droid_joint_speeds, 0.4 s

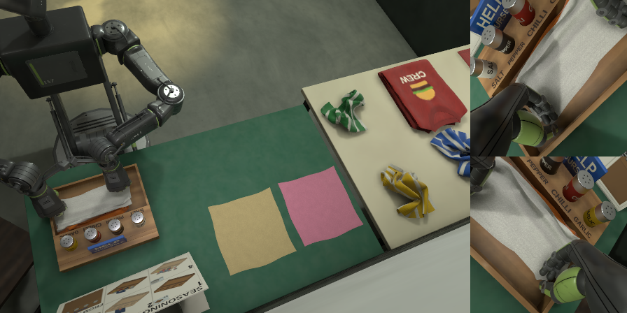R joints 89 34 -86 90 81 -85 45, 504 -130 30, -41 -9 -91, 89 18 -42, 5, tips 15 37 125, 24 57 126, 7 57 126, -10 40 66, -22 39 59. L joints 84 23 -79 88 74 -97 51, 486 76 29, -44 17 -88, -87 14 47, 4, tips 15 -37 125, 23 -55 125, 6 -56 125, -10 -40 67, -21 -39 59. Torso joints 278. Base. Camera 1033 164 1216, -37 26 -89, 38 92 11

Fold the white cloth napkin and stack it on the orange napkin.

[0.00, 0.00, 0.00, 0.00, 0.00, 0.00, 0.00, 0.88, 0.000, 0.000, 0.000, 0.000, 0.000, 0.000, 0.000, 0.000, 0.000, 0.000, 0.000, 0.000, 0.000, 0.000, 0.000, 0.00, 0.06, 0.01, 0.00, 0.00, 0.01, -0.06, 0.92, 0.000, 0.000, 0.000, 0.002, -0.006, 0.000, 0.000, 0.000, 0.000, 0.000, 0.000, 0.000, 0.000, 0.000, 0.000, 0.000, 0.000, 0.000, 0.000]
